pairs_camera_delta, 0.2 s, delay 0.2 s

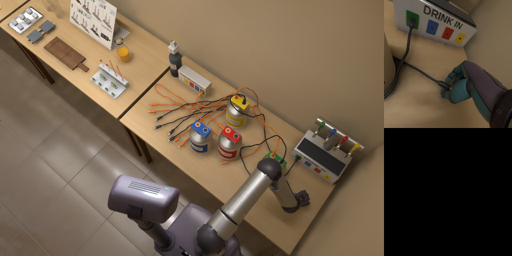R 557 372 1784, -2 31 95, 92 -37 13, 11, tips 16 28 124, 15 65 125, 7 43 74, -10 40 66, -21 39 60. Base. Camera 2588, -4 -42 -91

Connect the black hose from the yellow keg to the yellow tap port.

position x=+0 y=+3 z=+5 rotation rx=-0.1 ry=-0.1 rz=+0.2 grip=-11 thumb thumb_x=+1 thumb_y=+17 thumb_z=-5 index index_x=+2 index_y=-16 index_z=-5 middle middle_x=+0 middle_y=+0 middle_z=-2 ring ring_x=+0 ring_y=+0 ring_z=-3 little little_x=+0 little_y=+0 little_z=-2 | base forward=+0 left=+0 turn_left=+0.0
